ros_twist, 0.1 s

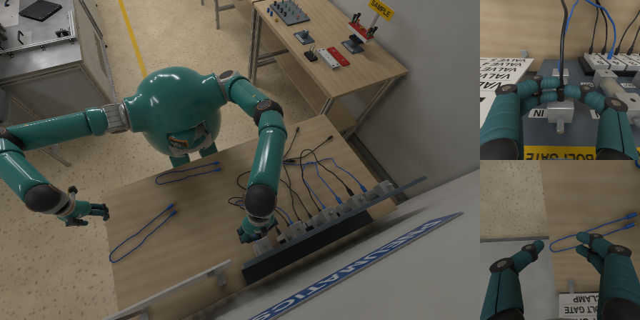R 342 -420 177, 1 0 -100, 0 100 0, 50, tips 0 -34 146, 12 33 147, -12 33 147. L 632 82 280, 15 0 -99, 3 100 0, 6, tips 0 13 129, 12 -8 130, -12 -10 131. Base. Camera 708 -23 974, -42 20 -88, 40 92 2

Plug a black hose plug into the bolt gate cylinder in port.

right_twist: {linear: {x: 0.000, y: 0.000, z: 0.000}, angular: {x: 0.00, y: 0.00, z: 0.00}}
right_gripper: {position: 0.050}
right_thumb: {thumb_x: 0.000, thumb_y: 0.000, thumb_z: 0.000}
right_index: {index_x: 0.000, index_y: 0.000, index_z: 0.000}
right_middle: {middle_x: 0.000, middle_y: 0.000, middle_z: 0.000}
left_twist: {linear: {x: -0.082, y: 0.000, z: 0.004}, angular: {x: 0.02, y: 0.07, z: -0.02}}
left_gripper: {position: 0.000}
left_thumb: {thumb_x: 0.000, thumb_y: 0.000, thumb_z: 0.000}
left_index: {index_x: 0.000, index_y: 0.000, index_z: 0.000}
left_middle: {middle_x: 0.000, middle_y: 0.000, middle_z: 0.000}
cmd_vel: {linear: {x: 0.000, y: 0.000}, angular: {z: 0.00}}
